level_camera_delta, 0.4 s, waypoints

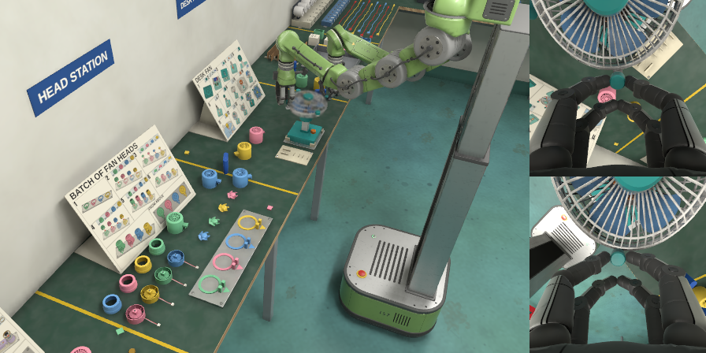R 301 1010 1755, 0 100 0, -56 0 83, 18, tips 19 -16 147, 18 18 147, -18 6 146, -18 -9 146. L 104 998 1673, 0 100 0, 24 0 -97, 14, tips 18 14 146, 18 -16 146, -18 -5 145, -18 5 145. Base. Camera 1197, 2 64 77, 100 -3 0

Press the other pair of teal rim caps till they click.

R500500500500500500514t500492499i500506500m500515500r500488500 L499497500500500500486t500487495i500517493m500516491r500484491 B500500500
